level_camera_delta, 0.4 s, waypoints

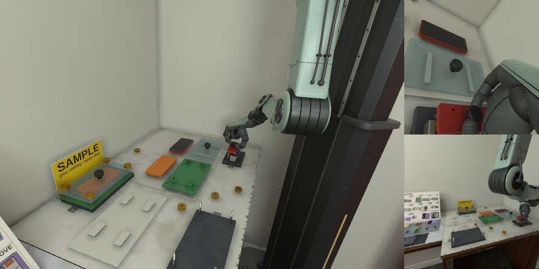R 174 435 888, -2 100 3, -66 -4 75, 9, tips 22 36 129, 24 74 130, 8 54 76, -13 52 67. Base. Camera 496, 3 40 92, 100 -6 0

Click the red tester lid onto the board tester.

R507500492500501501491t501507496i502489495m500500500r500500500 B500500500
